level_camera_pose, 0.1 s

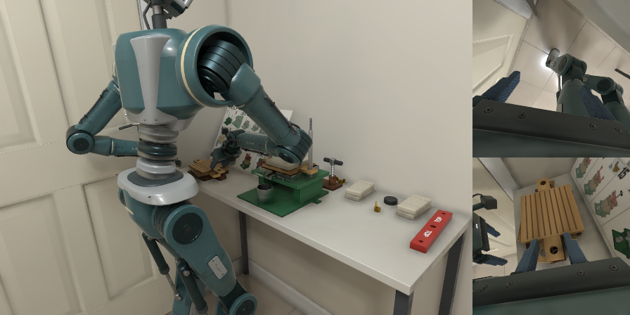R -103 408 1206, -43 67 60, 82 0 58, 46. L -299 523 1143, 4 99 -10, 83 -9 -55, 110. Base. Camera 1239, -2 30 95, 100 7 0
R474602551457567560582500558046 L425631536504599490583491445110 B500500500

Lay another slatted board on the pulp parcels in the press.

R474606551458567561582500557046 L425631536505599490583491445110
